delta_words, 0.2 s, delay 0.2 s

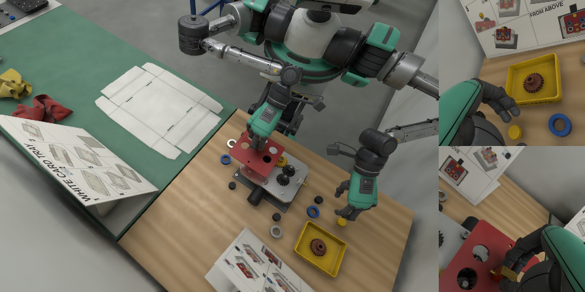R 149 612 354, -2 100 -3, -60 -4 -80, 9, tips 15 36 124, 24 60 125, 6 60 125, -10 43 56, -22 42 51. L 381 660 177, 0 100 1, 8 -1 100, 34, tips 14 -22 124, 24 -72 125, 6 -72 125, -10 -40 66, -22 -39 60. Base. Camera 766, 2 87 49, 100 -3 0

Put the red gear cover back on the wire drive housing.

R right 57 down 13 near 45 tipnear 1 close 9t501519493i498489496m499491496r500499500l500500500 L right 39 down 45 near 41 ccw 13 open 1t500500500i500500500m500499499r500500500l500500500 B500500500
